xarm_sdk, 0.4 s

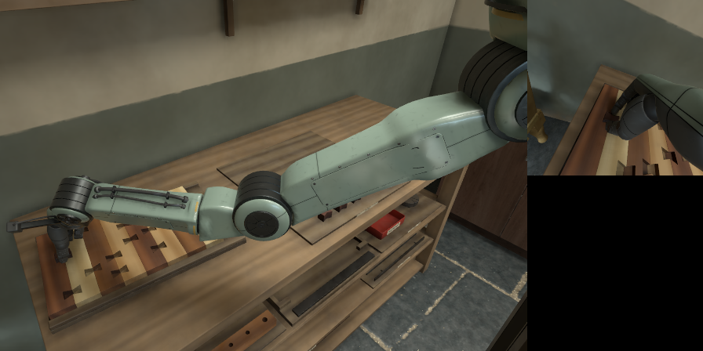R 770 460 58, 12 24 -96, 95 -32 4, 8, tips 19 37 149, 21 76 150, 8 52 89, -13 48 80. Base. Camera 38 557 649, 56 -61 -56, -74 -67 0
arm.set_servo_cartesian([769.7, 460.0, 57.5, 177.4, -15.6, 72.2])
arm.set_gripper_position(61)
arm.move_thumb(19.3, 36.7, 148.8)
arm.move_index(20.7, 75.8, 150.1)
arm.move_middle(8.2, 52.4, 89.3)
arm.move_ring(-13.3, 48.2, 79.8)
base.move(0.0, 0.0, 0.0)

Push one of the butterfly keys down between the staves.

arm.set_servo_cartesian([759.6, 461.2, 66.8, 177.4, -15.6, 72.2])
arm.set_gripper_position(59)
arm.move_thumb(19.4, 36.4, 148.8)
arm.move_index(20.6, 75.8, 149.8)
arm.move_middle(8.2, 52.3, 88.7)
arm.move_ring(-13.3, 48.3, 79.4)
base.move(-0.2, 0.0, 0.0)
